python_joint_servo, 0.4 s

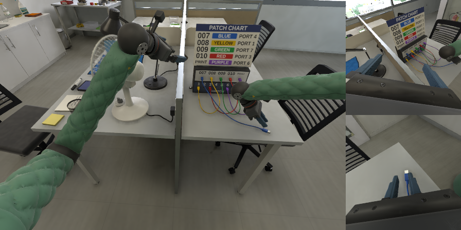R joints 96 54 -121 103 -103 110 169, 671 -481 49, -35 -65 -68, -88 48 0, 26. L joints 50 19 -34 122 -144 80 -1, 774 -32 375, 72 -56 -42, -70 -62 -36, 110. Torso joints 606. Base. Camera 146 -7 619, 72 -3 -69, -4 -100 0
right.servo_j([1.670, 0.938, -2.109, 1.805, -1.791, 1.917, 2.949])
right.gripper.move(0.026)
left.servo_j([0.876, 0.335, -0.600, 2.133, -2.517, 1.396, -0.009])
left.gripper.move(0.110)
torso.move(0.606)
base.move(0.000, 0.000, 0.000)

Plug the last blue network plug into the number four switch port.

right.servo_j([1.619, 0.942, -2.088, 1.765, -1.749, 1.904, 3.016])
left.servo_j([0.868, 0.337, -0.603, 2.134, -2.522, 1.389, -0.011])
torso.move(0.611)
